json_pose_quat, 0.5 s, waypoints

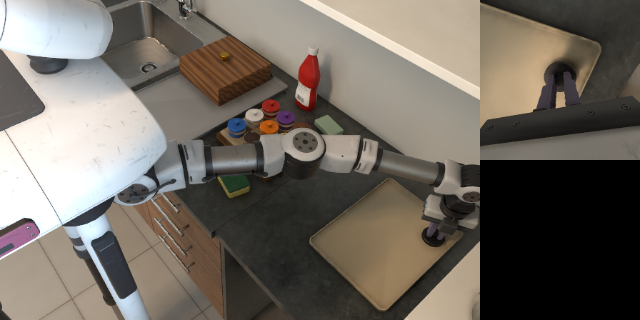R 808 -442 27, 8 4 -100, 49 -87 0, 14. Base. Camera 52 -574 951, 43 51 -75, 77 -63 1
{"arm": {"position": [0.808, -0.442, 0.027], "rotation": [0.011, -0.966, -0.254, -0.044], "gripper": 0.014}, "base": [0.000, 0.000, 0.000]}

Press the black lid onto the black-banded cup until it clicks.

{"arm": {"position": [0.800, -0.416, 0.055], "gripper": 0.000}}
